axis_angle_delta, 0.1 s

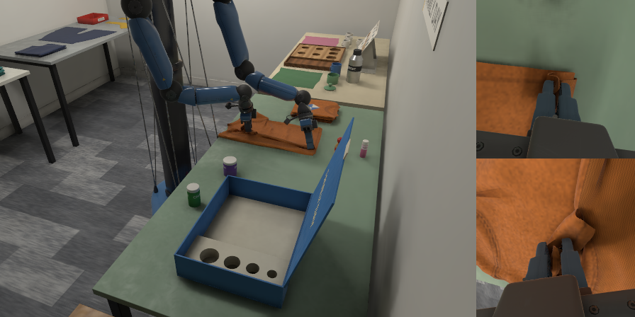R 295 175 30, -13 28 -95, 58 -76 -30, 17. L 609 257 23, 51 -28 -81, 37 -79 50, 8. Base. Camera 1386 -949 881, -60 58 -55, 70 72 -1

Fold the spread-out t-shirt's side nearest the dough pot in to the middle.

right position: 0.0 0.0 0.0; rotation: -0.65 0.66 0.38 0.1; gripper: 3.0
left position: 0.0 0.0 -0.1; rotation: 0.32 0.91 0.28 0.1; gripper: 2.2
base: 0.0 0.0 0.0
